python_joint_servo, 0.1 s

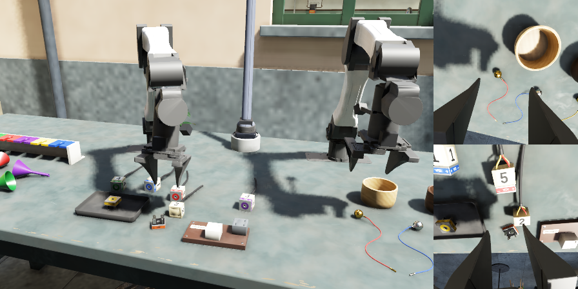R joints 21 31 74 65 98 21, 446 -161 877, 21 -7 -97, 2 100 -6, 50. L joints 0 24 77 79 89 -1, 396 296 913, 0 -2 -100, 2 100 -2, 75. Camera 1189 46 1246, -93 -11 -34, -12 99 0
right.servo_j([0.365, 0.540, 1.297, 1.128, 1.710, 0.365])
right.gripper.move(0.050)
left.servo_j([0.003, 0.425, 1.339, 1.380, 1.548, -0.018])
left.gripper.move(0.075)

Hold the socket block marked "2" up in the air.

right.servo_j([0.396, 0.613, 1.193, 1.154, 1.723, 0.395])
